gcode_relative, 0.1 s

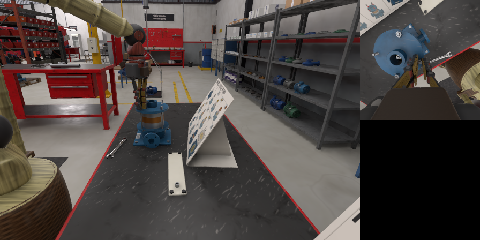R 481 233 183, 1 0 -100, -59 -81 -1, 12. Camera 552 -614 435, 11 93 -36, 99 -12 1

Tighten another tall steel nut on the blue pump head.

G91 G1 X0.4 Y-0.1 Z-0.1 A0.3 B0.0 C-12.4 S8.8
